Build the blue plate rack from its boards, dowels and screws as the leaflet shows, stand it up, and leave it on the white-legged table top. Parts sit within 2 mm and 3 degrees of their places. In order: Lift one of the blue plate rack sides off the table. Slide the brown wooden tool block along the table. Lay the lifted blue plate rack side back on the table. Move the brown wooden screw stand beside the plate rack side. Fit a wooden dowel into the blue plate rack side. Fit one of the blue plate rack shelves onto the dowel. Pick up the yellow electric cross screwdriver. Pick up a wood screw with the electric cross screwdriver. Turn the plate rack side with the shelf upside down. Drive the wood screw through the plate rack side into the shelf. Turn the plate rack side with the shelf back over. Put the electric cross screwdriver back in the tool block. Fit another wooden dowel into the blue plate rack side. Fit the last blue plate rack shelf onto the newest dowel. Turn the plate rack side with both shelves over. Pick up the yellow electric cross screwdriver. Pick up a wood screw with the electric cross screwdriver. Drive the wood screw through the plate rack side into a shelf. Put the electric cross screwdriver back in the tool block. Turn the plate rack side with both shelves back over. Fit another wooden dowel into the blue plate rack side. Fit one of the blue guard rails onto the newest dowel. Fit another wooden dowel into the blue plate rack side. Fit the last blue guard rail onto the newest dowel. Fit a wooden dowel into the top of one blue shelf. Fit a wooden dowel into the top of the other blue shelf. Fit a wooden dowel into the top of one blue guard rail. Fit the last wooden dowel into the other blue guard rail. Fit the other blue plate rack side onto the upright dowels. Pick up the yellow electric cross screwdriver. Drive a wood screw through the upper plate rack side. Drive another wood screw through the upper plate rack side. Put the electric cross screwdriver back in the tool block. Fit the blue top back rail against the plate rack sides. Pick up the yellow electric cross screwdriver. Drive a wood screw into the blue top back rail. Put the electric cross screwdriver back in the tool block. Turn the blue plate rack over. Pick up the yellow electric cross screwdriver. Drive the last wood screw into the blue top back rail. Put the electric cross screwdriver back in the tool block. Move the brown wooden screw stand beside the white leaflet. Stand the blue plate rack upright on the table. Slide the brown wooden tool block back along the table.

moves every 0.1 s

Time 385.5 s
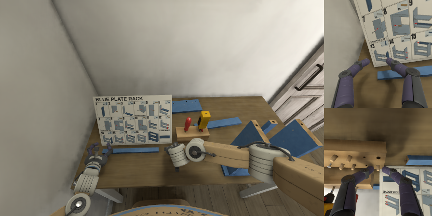C548 R518673329501586551400501501018t500482646i500517647e576594282 L423663330484543589597524506039t500528646i500472646e407607227

hold
Rt500500501
hold
hold
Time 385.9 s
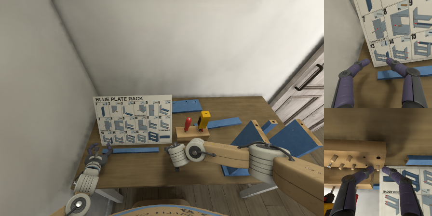C548 R518673329501586551400501501018t500482646i500517647e576594282 L423663330484543589597524506039t500528646i500472646e407607227

hold
hold
hold
hold
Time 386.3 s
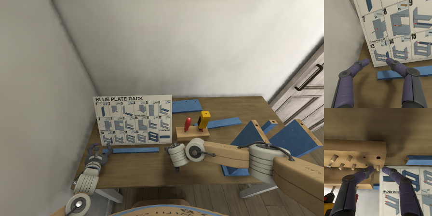C548 R518673329501586551400501501018t500483647i500517647e576594282 L423663330484543589597524506039t500528646i500472646e407607227

hold
Rt500500499
hold
hold
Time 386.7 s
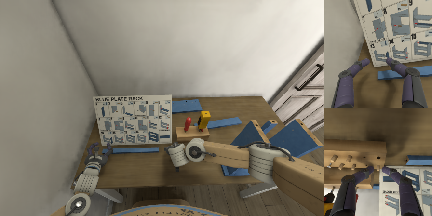C548 R518673329501586551400501501018t500483646i500517647e576594282 L423663330484543589597524506039t500528646i500472646e407607227

hold
hold
Rt500500501
hold
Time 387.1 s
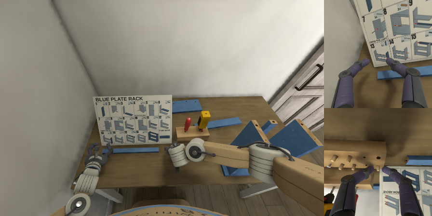C548 R518673329501586551400501501018t500482646i500517647e576594282 L423663330484543589597524506039t500528646i500472646e407607227

hold
hold
hold
hold
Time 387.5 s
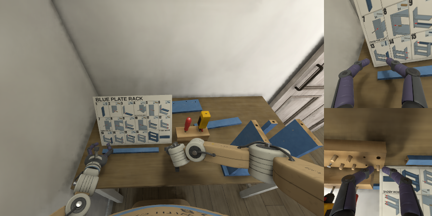C548 R518673329501586551400501501018t500483646i500517647e576594282 L423663330484543589597524506039t500528646i500472646e407607227

hold
hold
hold
hold
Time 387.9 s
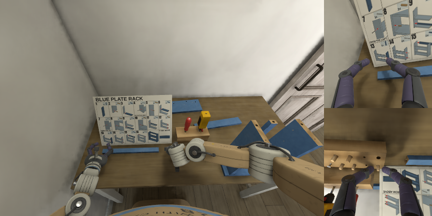C548 R518673329501586551400501501018t500483646i500517647e576594282 L423663330484543589597524506039t500528646i500472646e407607227

hold
hold
hold
hold
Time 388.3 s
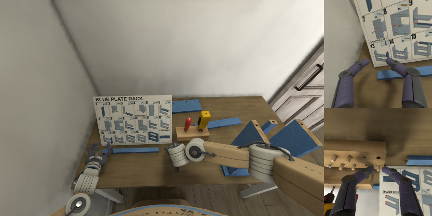C548 R518673329501586551400501501018t500483646i500517647e576594282 L423663330484543589597524506039t500528646i500472646e407607227

hold
hold
hold
Rt500505500i500495500
